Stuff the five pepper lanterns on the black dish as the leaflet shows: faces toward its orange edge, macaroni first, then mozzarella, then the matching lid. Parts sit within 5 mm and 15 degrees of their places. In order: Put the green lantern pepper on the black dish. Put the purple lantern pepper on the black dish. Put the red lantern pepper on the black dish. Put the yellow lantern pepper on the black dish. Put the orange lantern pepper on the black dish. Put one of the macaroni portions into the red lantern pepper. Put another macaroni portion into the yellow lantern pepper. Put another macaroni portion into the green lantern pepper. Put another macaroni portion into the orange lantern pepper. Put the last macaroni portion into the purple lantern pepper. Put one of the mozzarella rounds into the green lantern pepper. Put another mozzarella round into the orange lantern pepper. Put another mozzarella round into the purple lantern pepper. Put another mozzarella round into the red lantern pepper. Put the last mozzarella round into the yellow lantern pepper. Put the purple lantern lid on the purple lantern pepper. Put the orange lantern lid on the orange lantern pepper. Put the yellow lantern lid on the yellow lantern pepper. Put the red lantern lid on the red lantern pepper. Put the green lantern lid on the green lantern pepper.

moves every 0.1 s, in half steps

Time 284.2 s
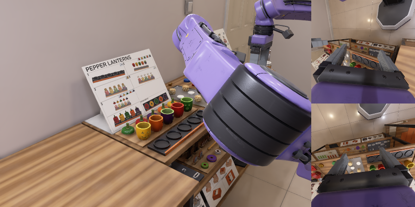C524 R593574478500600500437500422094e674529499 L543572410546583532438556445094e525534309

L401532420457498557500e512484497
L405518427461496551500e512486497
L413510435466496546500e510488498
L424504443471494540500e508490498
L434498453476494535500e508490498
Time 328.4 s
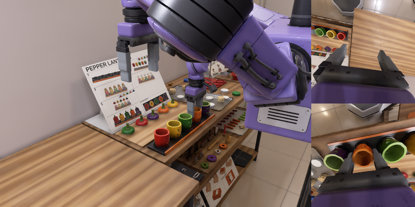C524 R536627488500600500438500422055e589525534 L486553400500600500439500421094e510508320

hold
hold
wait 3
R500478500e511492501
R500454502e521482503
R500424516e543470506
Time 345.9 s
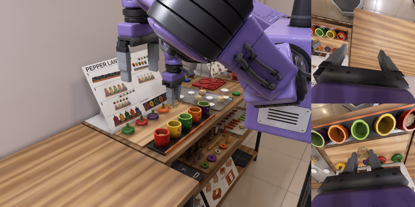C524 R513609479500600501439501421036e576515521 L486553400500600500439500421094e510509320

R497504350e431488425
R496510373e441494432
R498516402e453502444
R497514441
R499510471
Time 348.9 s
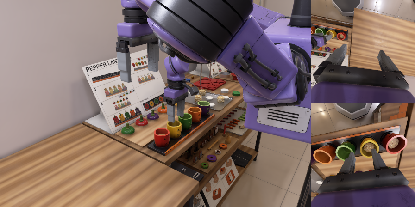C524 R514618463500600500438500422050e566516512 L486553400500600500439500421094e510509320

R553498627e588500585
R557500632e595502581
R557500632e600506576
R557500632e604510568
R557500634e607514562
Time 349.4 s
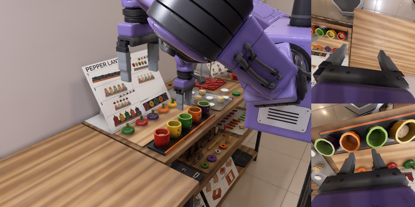C524 R525618490500600500438500422050e585517528 L486553400500600500439500421094e510509320

R557500634e608518553
R557502634e609522546
R557502634e607526539
R557502634e607528532
R556500636e599530524
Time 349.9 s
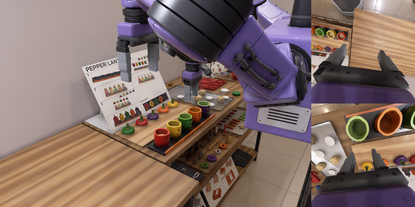C524 R536618516499600499438499422050e606521538 L486553400500600500439500421094e510509320

R556500636e591534518
R556500636e588534513
R557500636e581536508
R557502636e571536504
R557502634
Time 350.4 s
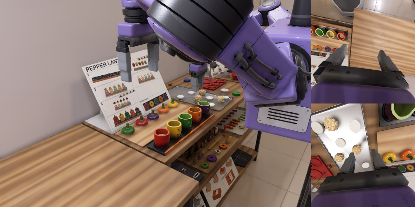C524 R547618542499600499438499422050e624529540 L487553400500600500439500421094e510508320

R554510631
R552518623
R542530599
R530536571
R516530539
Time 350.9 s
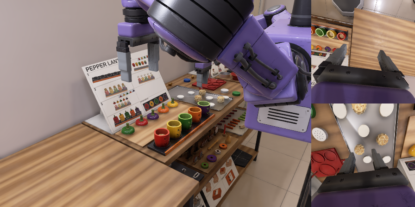C524 R556622564500600499438499422050e630533541 L487553400500600500439500421094e510508320

R507518519
hold
hold
hold
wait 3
R500512500
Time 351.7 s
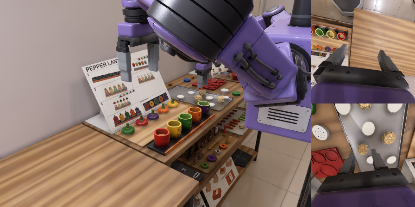C524 R557624567500600500438500422050e629534541 L487553400500600500439500421094e510508320

R500526500
R502538500500498500500
R502540500
R501532498
R500520498
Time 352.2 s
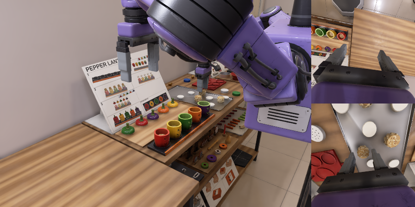C524 R558630567500600500439500421050e626535541 L486553400500600500439500421094e510508320

R500510500
R500504500
hold
hold
R500500500500500500483
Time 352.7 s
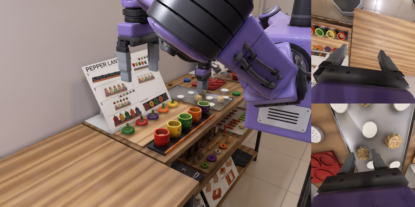C524 R557632567500600500439500421050e626535541 L487553400500600500439500421094e510508320

hold
hold
hold
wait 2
R500478500e514502498
R500454498e524496496
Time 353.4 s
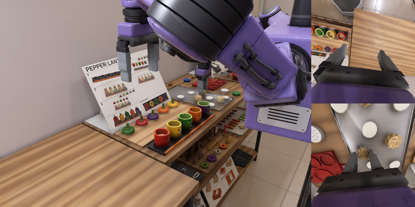C524 R557631567500600500439500421037e626535541 L486553400500600500439500421094e510508320

R499416494e537490493
R494394483e539484490
R483400451e531486492
R470422415e513482495
R460456384e487472497
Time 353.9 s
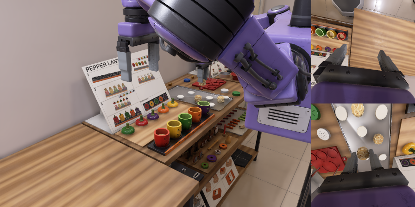C524 R555613559500600501439500421037e633533540 L487553400500600500439500421094e510509320

R452478368e471466499
R450492360
R449498358
R451500358
R451502356e419458492
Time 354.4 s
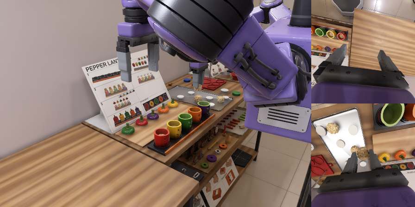C524 R545612532500600501439501421037e623525539 L487553400500600500439500421094e510508320

R451500356e412460487
R449500356e404462481
R449500356e396462473
R451500356e390464464
R451500356e388468456
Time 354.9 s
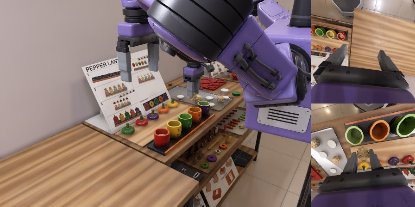C524 R535612504500600501439501421037e604517535 L487553400500600500439500421094e510509320

R451500356e386472449
R449500358e388478442
R451500364e395482436
R460500382e413488442
R468500407e432494451
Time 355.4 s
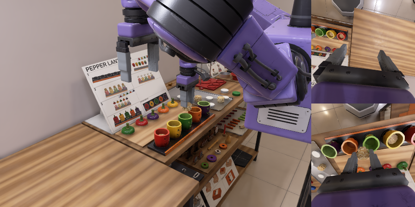C524 R526612478500600501439501421037e582512524 L486553400500600500439500421094e510509320

R480500439
hold
hold
hold
hold
hold
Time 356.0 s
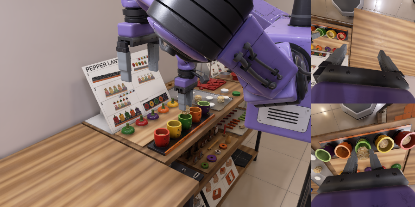C524 R524612473500600500439500421037e577512520 L486553400500600500439500421094e510508320

hold
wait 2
R500516500
R500534500
R500546500
R500548500
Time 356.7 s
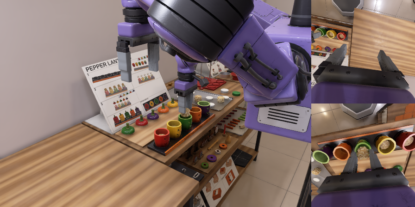C524 R524616473500600500439500421037e575513519 L487553400500600500439500421094e510508320

R500536500
R500524500
R500512500
R500506500500502500513
hold
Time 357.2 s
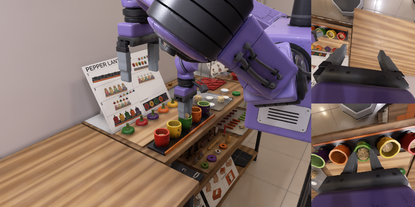C524 R524621473500600500438500421044e573515519 L487553400500600500439500421094e510508320

hold
hold
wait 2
R505488513e519500516
R512480532
R524480568
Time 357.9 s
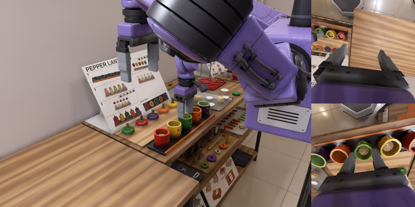C524 R525620474500600500438500422050e575515520 L486553400500600500439500421094e510509320

R534486601e581502558
R542494625e600510567
R548498638e610518567
R549500642500500500500e614522560
R549502644e614526551
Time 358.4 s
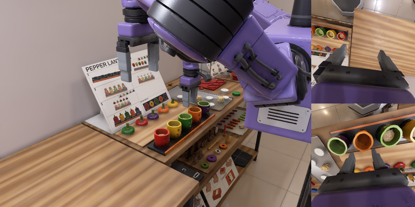C524 R532618497500600500438500422050e593517532 L487553400500600500439500421094e510509320

R549502644e612530542
R550500646e607532532
R550502646e603534525
R549502644e591536518
R549510642e578538513
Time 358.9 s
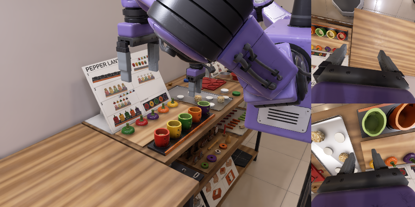C524 R542618525499600499438499421050e615524539 L487553400500600500439500421094e510509320

R547518635e562536509
R538530608e539534507
R528538577
R515532544
hold
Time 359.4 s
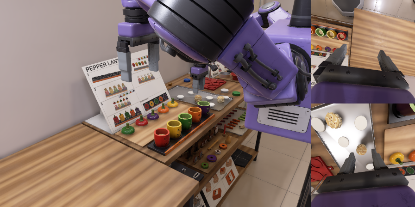C524 R548623545500600499438499421050e623530541 L487553400500600500439500421094e510509320

hold
hold
hold
hold
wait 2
R500514500
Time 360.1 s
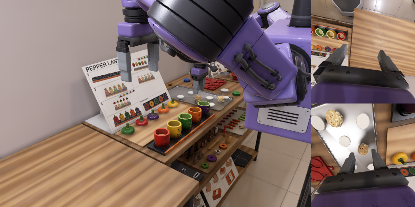C524 R549624546500600500438500422050e623530541 L486553400500600500439500421094e510509320

R500528500
R500538500
R500538500
R500530500
R500520500
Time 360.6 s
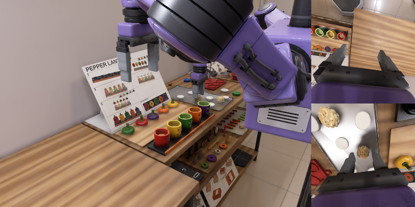C524 R549631546500600500438500422050e620531541 L486553400500600500439500421094e510509320

hold
R500504500
hold
hold
R500500500500500500483
hold
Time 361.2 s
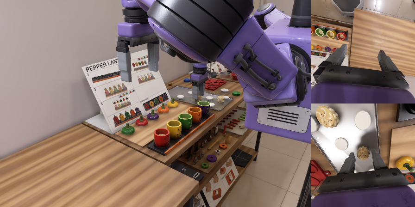C524 R549632546500600500438500422045e619532541 L487553400500600500439500421094e510509320

hold
hold
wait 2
R500480500
R500458498
R499422494e534486495
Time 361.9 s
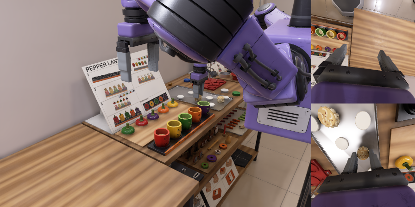C524 R549629546500600500438500422036e621531541 L486553400500600500439500421094e510509320

R498402486
R491400457
R485418425
R477448392
R472474373e457462492
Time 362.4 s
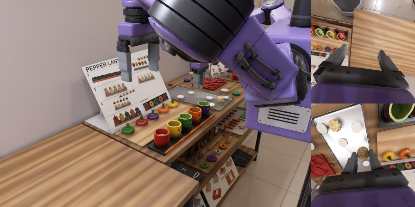C524 R547613537499600500438500422036e624525539 L487553400500600500439500421094e510509320

R469492363e438464491
R470498359e429464487
R470500359498498500500e419464483
R470500359e412464477
R471500363e406464470
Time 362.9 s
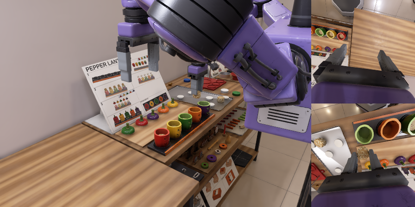C524 R541612510500600501438501421036e610518537 L487553400500600500439500421094e510508320

R473500369e406466464
R476500389e419472465
R482500412e435482471
R488500445
R495500470
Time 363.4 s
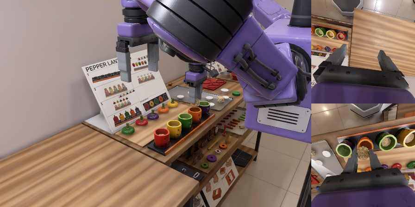C524 R536612490500600501439501421036e595512530 L486553400500600500439500421094e510508320

hold
hold
hold
hold
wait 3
R500516500
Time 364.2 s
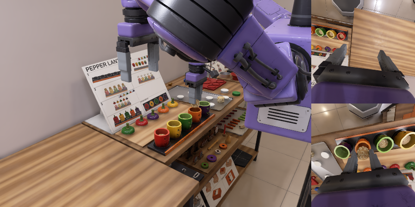C524 R536612488500600500439500421036e594512530 L487553400500600500439500421094e510508320

R500532500
R500546500
R500548500
R500538500
R500524500
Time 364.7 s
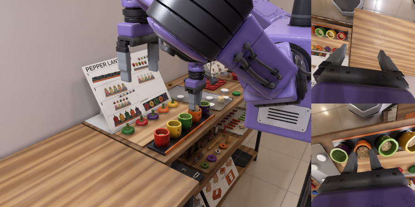C524 R536619488500600500439500421036e590515530 L486553400500600500439500421094e510508320

R502512500e497512503
R500504500500500500514
hold
hold
hold
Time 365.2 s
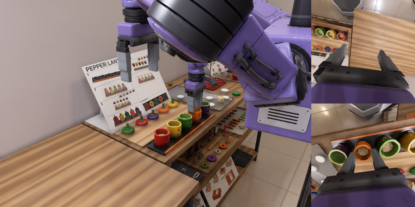C524 R536621488500600500439500421050e589516530 L486553400500600500439500421094e510508320

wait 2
R508490508
R518482522
R537480548
R556486574e598510535
R571494593e626522542
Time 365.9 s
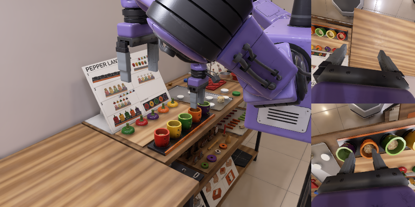C524 R540618494500600500439500421050e598515533 L486553400500600500439500421094e510508320

R581498605e644534539
R585500608e652544529
R586500610e657556518
R586500610e663580506
R585500608502502500500e665614491
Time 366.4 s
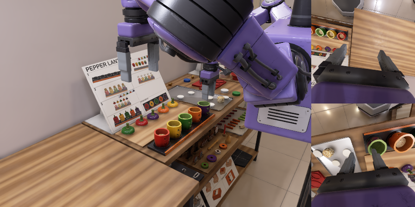C524 R556618515499600499438499421050e628525539 L486553400500600500439500421094e510509320

R576502594e654656479
R563504577501500498500e627690463
R554504567e590688450
R555508571e570656441
R564514583
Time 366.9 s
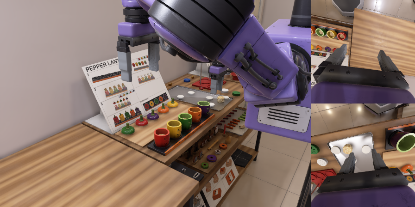C524 R569618531499600499439499421050e653559532 L487553400500600500439500421094e510509320

R563526577
R551538561
R532538537
hold
hold
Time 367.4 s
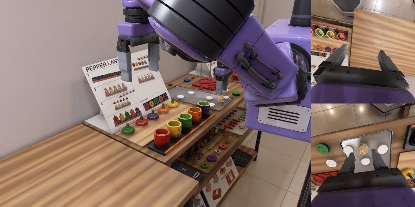C524 R577624542500600500438499421050e659570524 L487553400500600500439500421094e510508320

hold
hold
hold
hold
hold
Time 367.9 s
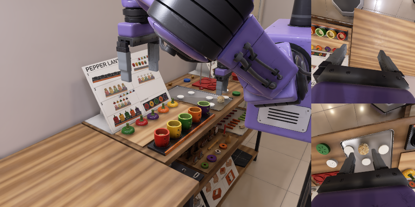C524 R578624542500600500438500421050e659570524 L487553400500600500439500421094e510508320

R500500500
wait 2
R500514500e501512496
R500528498e500518492
R500540498
R500538498
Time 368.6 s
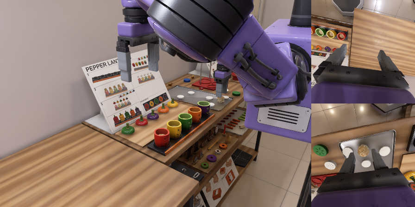C524 R578628542500600500438500421050e659572523 L486553400500600500439500421094e510508320

R500532498
R500520498
R500510498
R500504500
hold
hold
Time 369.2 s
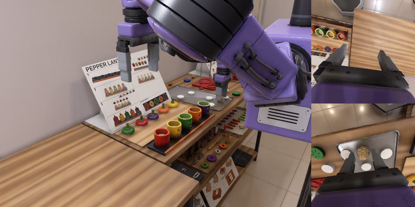C524 R578632542500600500438500421050e659573523 L487553400500600500439500421094e510508320

R500500500500500500483
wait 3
R500500500500500500496
hold
hold
R500480500
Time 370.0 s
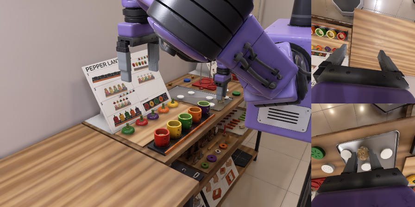C524 R578632542500600500438500421036e659573523 L487553400500600500439500421094e510508320

R500458500e503488505
R497422497e501476512
R493400487
R474400463
R453418438
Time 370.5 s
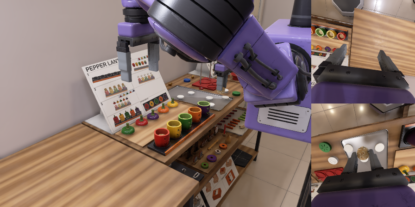C524 R576616539500600500438500421036e659568525 L487553400500600500439500421094e510509320

R432448412
R420474399
R416490391
R415498387e358306542
R415500387e346342519
